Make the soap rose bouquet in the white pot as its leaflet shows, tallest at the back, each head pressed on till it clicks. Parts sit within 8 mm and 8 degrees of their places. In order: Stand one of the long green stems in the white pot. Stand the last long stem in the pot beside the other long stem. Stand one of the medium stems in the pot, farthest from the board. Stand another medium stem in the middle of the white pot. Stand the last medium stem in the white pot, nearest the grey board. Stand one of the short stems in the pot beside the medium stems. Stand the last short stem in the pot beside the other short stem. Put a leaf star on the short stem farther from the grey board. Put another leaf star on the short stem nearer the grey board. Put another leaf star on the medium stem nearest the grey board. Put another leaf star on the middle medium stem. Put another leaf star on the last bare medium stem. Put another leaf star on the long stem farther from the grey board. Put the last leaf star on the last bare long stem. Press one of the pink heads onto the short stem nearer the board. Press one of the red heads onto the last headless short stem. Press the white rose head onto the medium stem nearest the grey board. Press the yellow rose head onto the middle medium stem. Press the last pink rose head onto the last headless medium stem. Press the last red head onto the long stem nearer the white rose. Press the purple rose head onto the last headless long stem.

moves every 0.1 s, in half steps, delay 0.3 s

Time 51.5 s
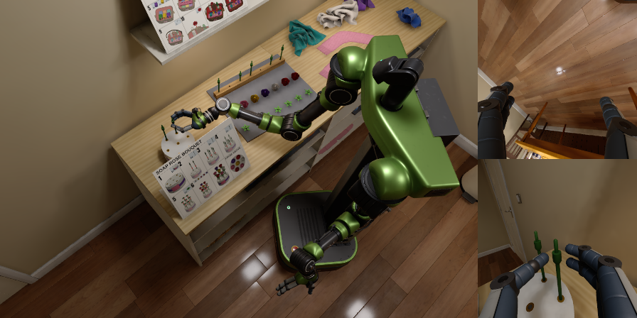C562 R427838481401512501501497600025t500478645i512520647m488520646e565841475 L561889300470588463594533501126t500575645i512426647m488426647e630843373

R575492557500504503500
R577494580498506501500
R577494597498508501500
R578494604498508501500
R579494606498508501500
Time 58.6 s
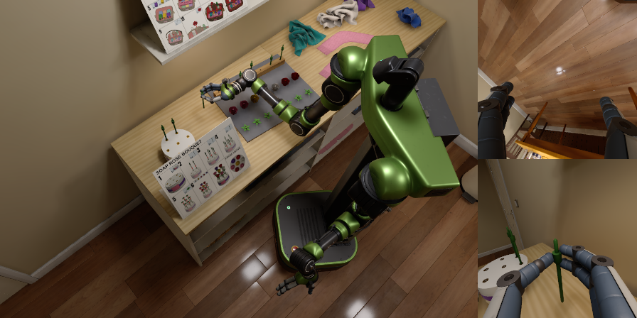C562 R458835516401511494494500600007t500487645i512512646m488510646e578843483 L561889300470588463594533501126t500575645i512426647m488426647e630843373

R436484381498476501500
R436486381500476500500t500515493m500487494
R433486383500478500500t500514494m500488494
R430488386500478500500t500516493i500485494m500486494
R426490388500478500500t500518492i500483493m500485493
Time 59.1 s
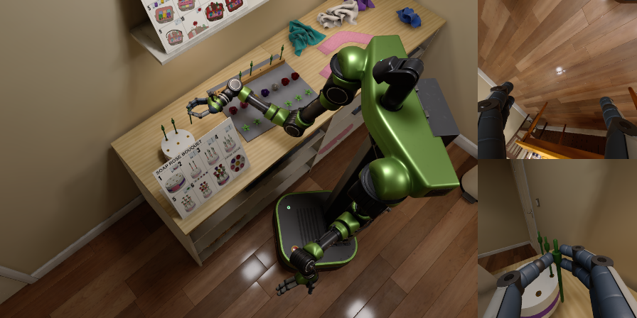C562 R444832490403511477477501597007t500487645i512512646m488510646e571842481 L561889300470588463594533501126t500575645i512426647m488426647e630843373

R423492397500478500500t500520490i500481491m500483492
R423494407500478500500
R434496429500480500500
R448498451500482500500
R467500472500486500500
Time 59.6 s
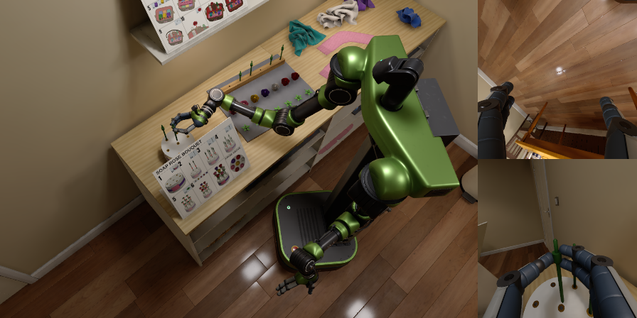C562 R428830466408511462462500592006t500487644i512511646m488510646e556836479 L561889300470588463594533501126t500575645i512426647m488426647e630843373

R482498486500490500500t500515494i500486494m500487494
R493498493t500513495m500488495
R498498497502498499500
Rt500514494
hold
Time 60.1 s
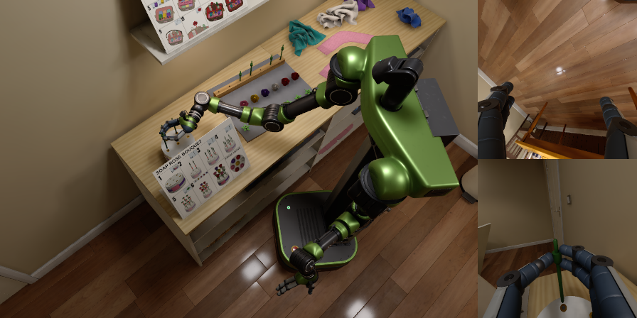C562 R418830457413511452451501587007t500487645i512511646m488510646e542827479 L561889300470588463594533501126t500575645i512426647m488426647e630843373

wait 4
R503500500
R503504500
R503510500499500498500
R503512500
R503512500
R501512502
